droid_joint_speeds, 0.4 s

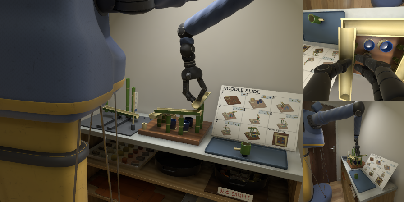R joints 107 51 -129 116 -73 -11 73, 659 -419 1013, 6 -23 -97, 19 96 -22, 7, tips 0 -16 176, 15 13 178, -15 13 178. Torso joints 868. Base. Camera -751 -500 1341, 94 22 -24, 23 -97 3

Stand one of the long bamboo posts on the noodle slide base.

[0.04, 0.01, 0.00, 0.02, -0.02, 0.02, 0.00, 0.90, 0.000, -0.003, 0.000, 0.000, 0.004, 0.000, 0.000, 0.004, 0.000, 0.002, 0.000, 0.000, 0.000]
